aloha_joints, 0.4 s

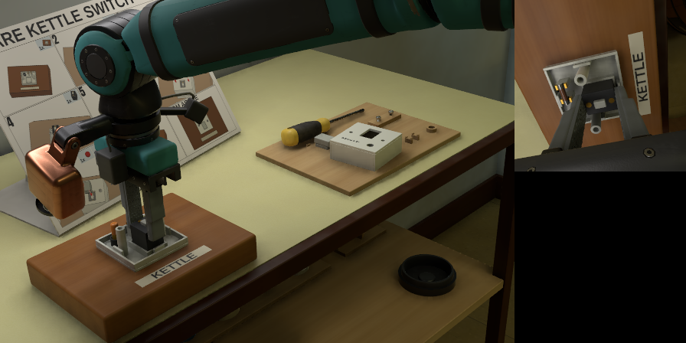R joints -15 1 107 0 72 -73, 637 156 80, 0 0 -100, -100 3 0, 33. Camera -66 643 577, 64 -62 -46, -72 -70 -5
[-0.265, 0.023, 1.864, -0.003, 1.254, -1.275, 0.30]

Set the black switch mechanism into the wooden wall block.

[-0.265, 0.023, 1.864, -0.002, 1.255, -1.275, 0.66]
